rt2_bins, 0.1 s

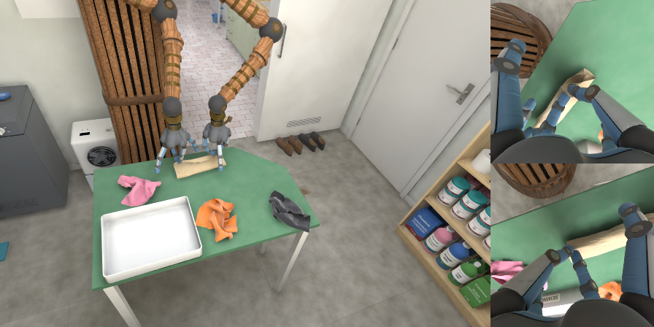R 400 121 905, 9 0 -100, 88 46 8, 0, tips 0 -9 182, 116 0 177, 0 8 183, -116 0 177. L 397 313 905, 0 0 -100, 11 99 0, 0, tips 0 1 177, 116 0 177, 0 -18 176, -115 0 177. Base. Camera 1378 15 1860, -64 30 -70, 34 94 9

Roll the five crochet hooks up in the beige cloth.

0 125 128 127 128 128 128 255 128 128 128 128 128 128 128 128 128 128 128 128 125 128 126 128 128 128 255 128 128 128 128 128 128 128 128 128 128 128 128 128 128 128
